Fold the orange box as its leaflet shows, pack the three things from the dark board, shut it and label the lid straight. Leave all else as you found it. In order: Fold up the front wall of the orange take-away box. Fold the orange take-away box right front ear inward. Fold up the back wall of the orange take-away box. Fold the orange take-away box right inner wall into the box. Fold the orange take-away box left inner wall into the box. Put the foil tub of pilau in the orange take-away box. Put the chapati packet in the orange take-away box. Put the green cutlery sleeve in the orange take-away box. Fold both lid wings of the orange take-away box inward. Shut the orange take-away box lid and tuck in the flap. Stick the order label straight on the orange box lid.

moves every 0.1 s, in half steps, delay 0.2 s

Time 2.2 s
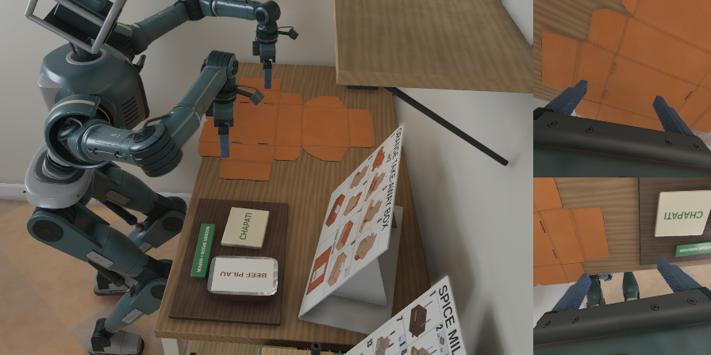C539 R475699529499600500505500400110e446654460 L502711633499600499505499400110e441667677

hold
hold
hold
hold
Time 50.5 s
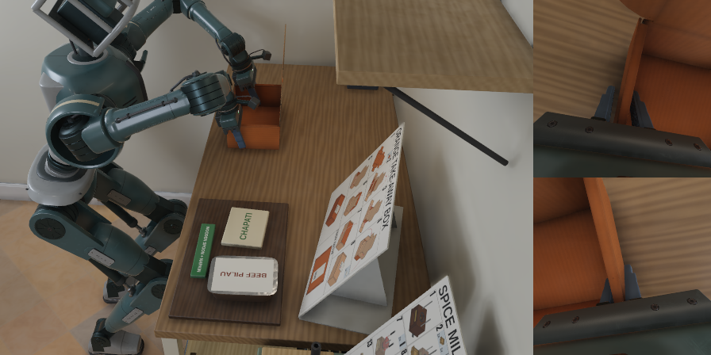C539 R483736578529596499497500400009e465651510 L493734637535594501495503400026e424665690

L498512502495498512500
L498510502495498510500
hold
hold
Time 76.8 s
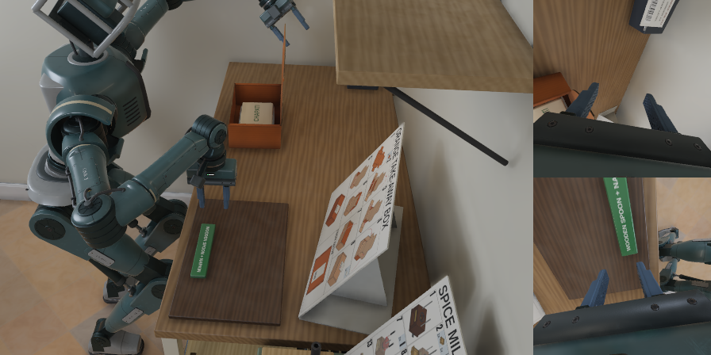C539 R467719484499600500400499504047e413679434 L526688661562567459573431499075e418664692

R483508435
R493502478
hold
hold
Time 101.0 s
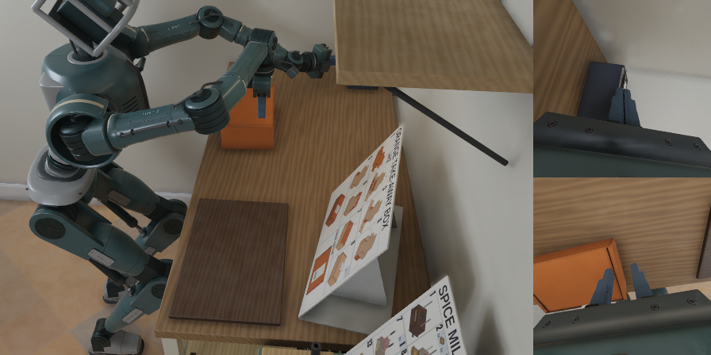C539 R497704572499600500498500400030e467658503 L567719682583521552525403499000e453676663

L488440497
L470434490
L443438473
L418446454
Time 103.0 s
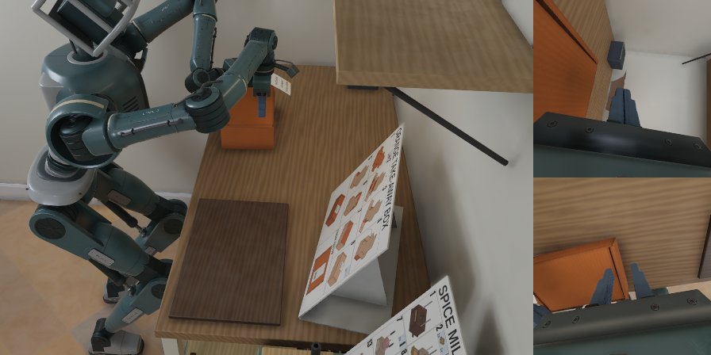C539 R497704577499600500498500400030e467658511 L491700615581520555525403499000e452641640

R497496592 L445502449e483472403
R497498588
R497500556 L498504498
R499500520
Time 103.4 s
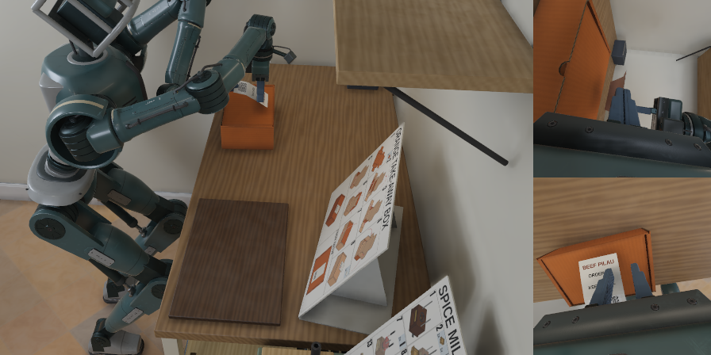C539 R496703596499600499498499400030e463659532 L476700602580519556524403499000e449634619

hold
hold
R500512500 L500522498e501504476
R500526500 L498544494500502500500e501508450
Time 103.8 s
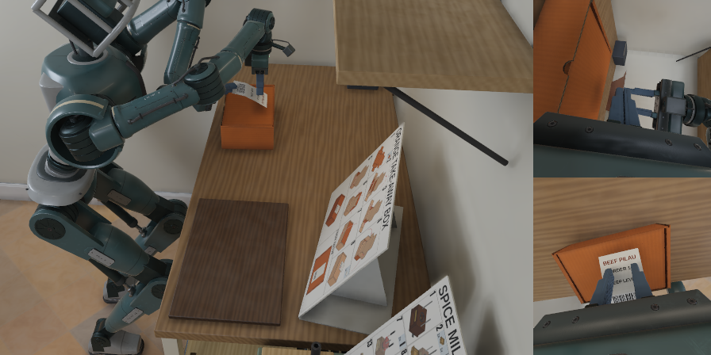C539 R495703601499600500498500400030e462659535 L476700601580520556524403500000e449634619

R500534498 L494552494e499512440
R500534498 L490546497e497512446
R500532500 L488536499e502516460
R500532500 L490528501e507518476
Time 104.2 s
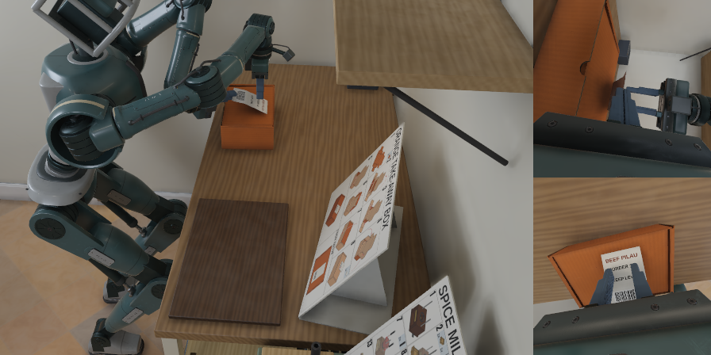C539 R495709601499600500498500400030e464662533 L476709601581520556524403499000e449636608

R500530500 L494516502
R500528500
R500522500
R500518500
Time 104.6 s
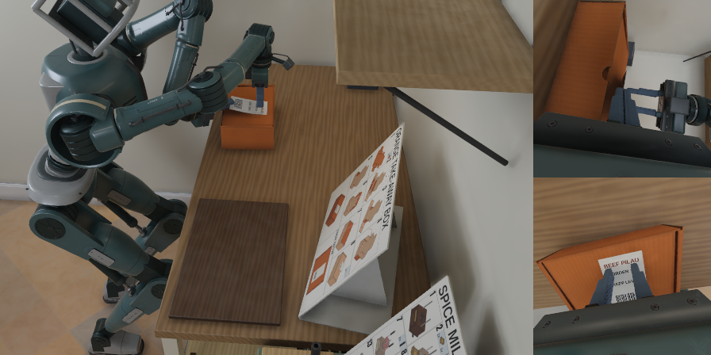C539 R495715601499600500498500400030e465664533 L474714601581520556524403499000e450639604

R500510500
hold
hold
L500502500500500500513
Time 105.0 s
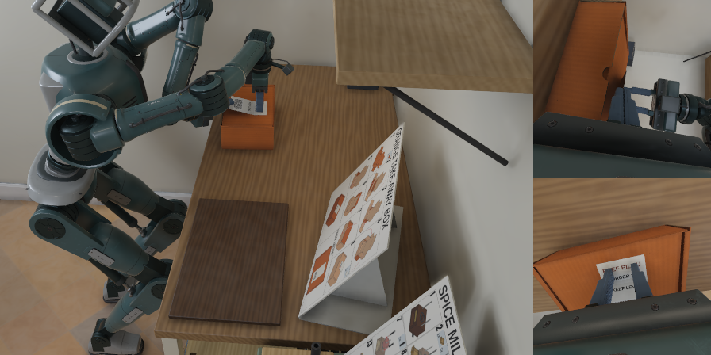C539 R495718601499600500498500400030e465666532 L474714601581520556524403500000e450638604

hold
L500500500
hold
R500504500 L494498496
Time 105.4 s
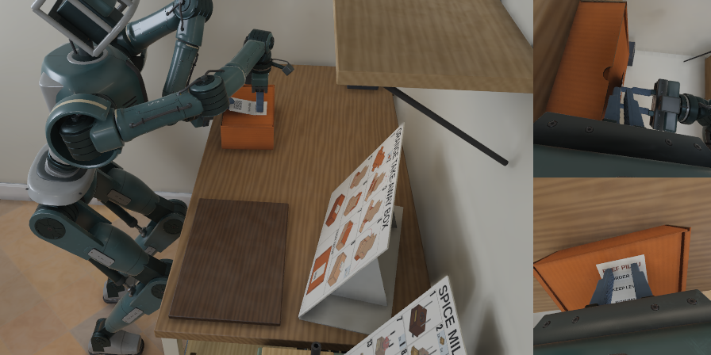C539 R495718601499600500498500400030e465666532 L474714601581520555524403500012e450639604

R500508500 L487496489
R500510500 L477496485
L475496483e489498477
R496502500 L476496491500496500500e483490475
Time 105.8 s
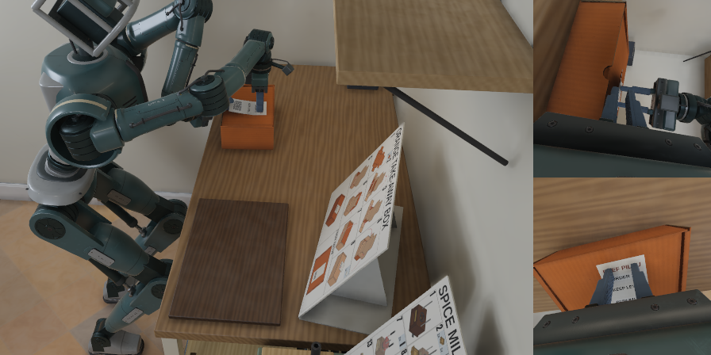C539 R495718601500600500498500400030e465666532 L472713599581520555524403500013e450639603

R490488499 L478494509500488500500e485488481
R472484501 L479494521500484500500e492490494
R450492501 L479494525500482500500e498496502
R452510501 L479496525500482500500e500498504
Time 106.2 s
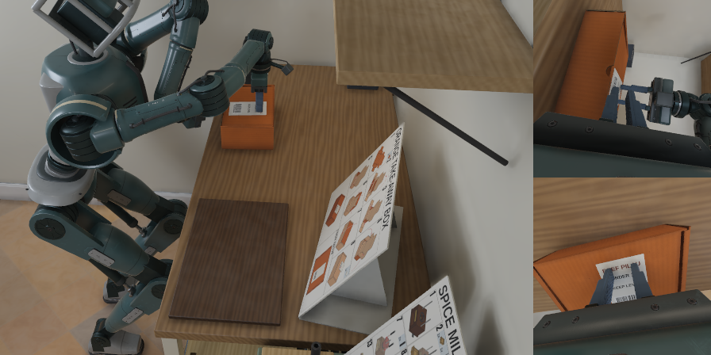C539 R494717601499600500498500400030e465664531 L467712599578520560524403501013e447637599

R474520501 L479496525500482500500e496494500
R490520499 L479496525500482500500e490490495
L479496525500482500500e488488495
R494502500 L483496517500486500500e492492498
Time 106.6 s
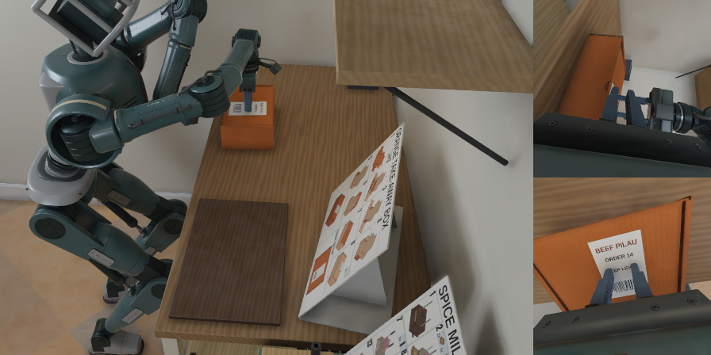C539 R486718601500600500498500400030e466665528 L462711604569520569524403504013e446636599

R488488499 L492498508e496496498
R472484501
R452492501500502500500
R452510501 L500500500
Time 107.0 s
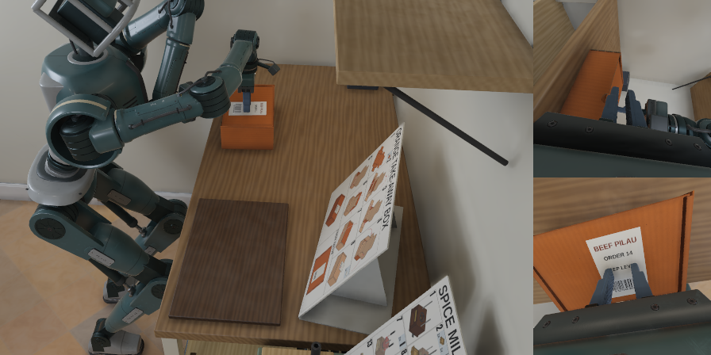C539 R485718601499600500499500400030e466664528 L459711607564520574524403506013e445634599

R472520501
R492520500
R498512500
hold
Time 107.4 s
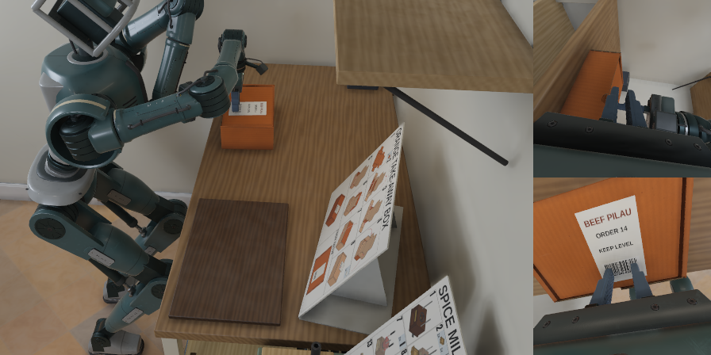C539 R476719602500600500498500400030e466663527 L459710607564520575524403506013e445634599

hold
hold
R501470490500500502540 L502482502500500508540
R505432476500500502540 L502462502499500514540e474454537
R515424449500500500540 L498452500499500516540e456438536
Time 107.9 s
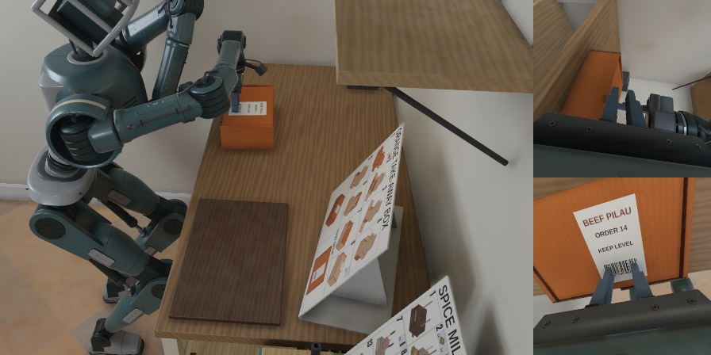C539 R476718601500600500498500400031e466663526 L459710607564520574524403505014e444633600

R520444421 L498452498501500518533e448440531
R525456407 L500454500501500518500e450446535
R525458405 L500454500501500518500e458456542
R525458405 L498454500501500518500e458462542
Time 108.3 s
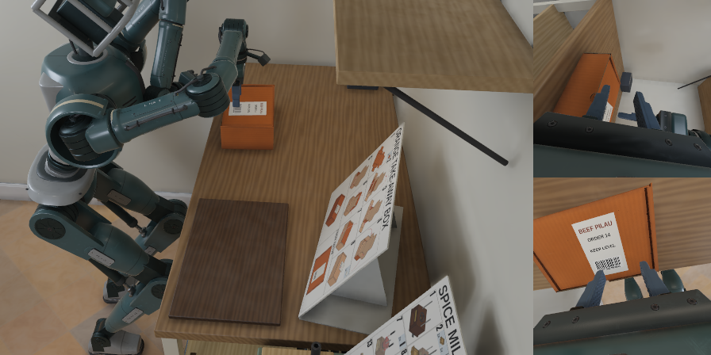C539 R480705589500600500498500400067e466656512 L459700607560528574537407506049e434621608

R523464413 L500456500501498516500e456466536
R513478445 L500472500499500510500e469478520
R505492480
hold
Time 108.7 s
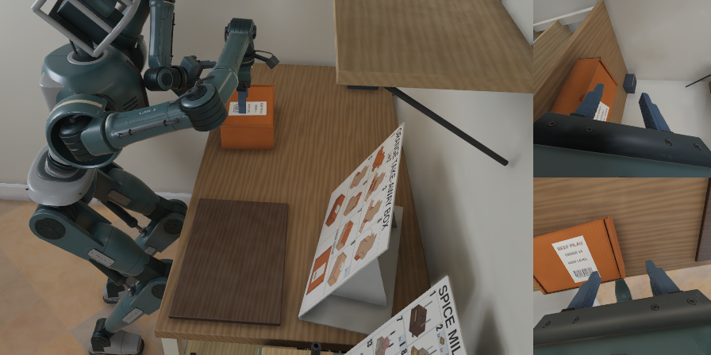C539 R485697571499600500498500400076e465655499 L459692607557534575547412505060e427615615

hold
hold
hold
hold
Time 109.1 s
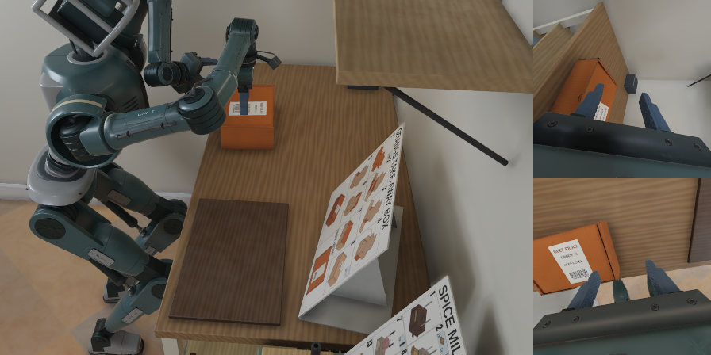C539 R485696569499600500498500400076e465654497 L459691607556536574548413505060e426614616

hold
hold
hold
hold
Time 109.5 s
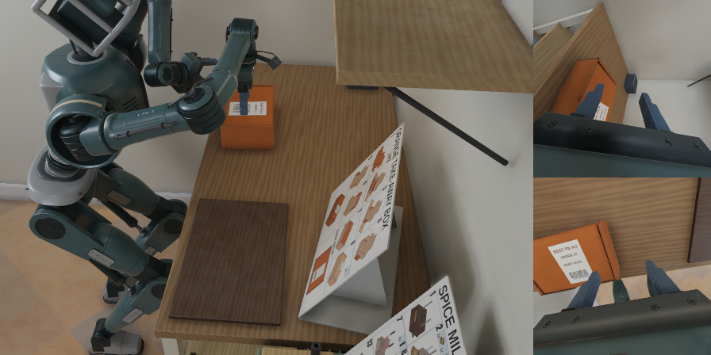C539 R485696569499600500498500400076e465654497 L459691607556536574548412505060e426614616

hold
hold
hold
hold
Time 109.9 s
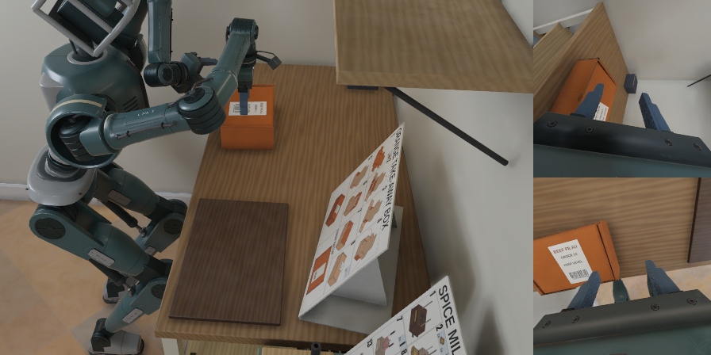C539 R485696569499600500498500400076e465654497 L459691607556536574548412505060e426614616

done
